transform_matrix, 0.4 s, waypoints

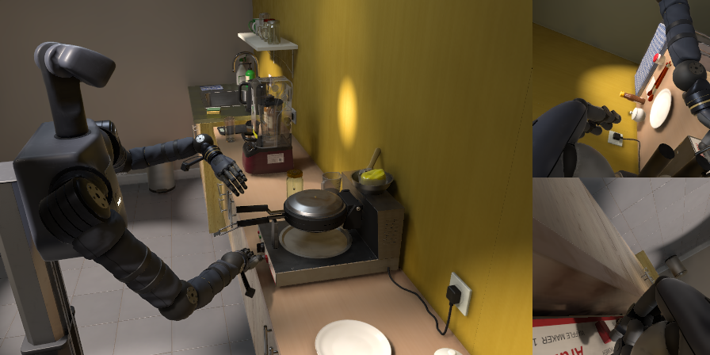R 532 207 898, 85 51 -8, -42 60 -68, 0, tips 21 44 80, 17 49 125, 6 44 74, -10 40 66, -22 39 60. L 464 272 1129, 51 -35 -78, 5 92 -38, 96, tips 15 12 123, 21 -106 124, 4 -106 126, -13 -106 122, -28 -104 102. Camera 256 -1082 1773, 21 89 -40, 97 -23 -2
right matrix: 0.302 -0.425 0.854 0.532 -0.613 0.600 0.515 0.207 -0.731 -0.678 -0.079 0.898; gripper: 0.000; thumb: 0.021 0.044 0.080; index: 0.017 0.049 0.125; middle: 0.006 0.044 0.074; ring: -0.010 0.040 0.066; little: -0.022 0.039 0.060
left matrix: -0.856 0.048 0.514 0.464 -0.158 0.924 -0.348 0.272 -0.492 -0.379 -0.784 1.129; gripper: 0.096; thumb: 0.015 0.012 0.123; index: 0.021 -0.106 0.124; middle: 0.004 -0.106 0.126; ring: -0.013 -0.106 0.122; little: -0.028 -0.104 0.102

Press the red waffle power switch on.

right matrix: 0.302 -0.418 0.857 0.543 -0.614 0.602 0.510 0.207 -0.729 -0.680 -0.075 0.898; index: 0.017 0.048 0.124; little: -0.023 0.039 0.059
left matrix: -0.859 0.048 0.510 0.446 -0.156 0.924 -0.350 0.284 -0.488 -0.380 -0.786 1.153; middle: 0.004 -0.106 0.125; ring: -0.013 -0.107 0.122; little: -0.028 -0.105 0.102
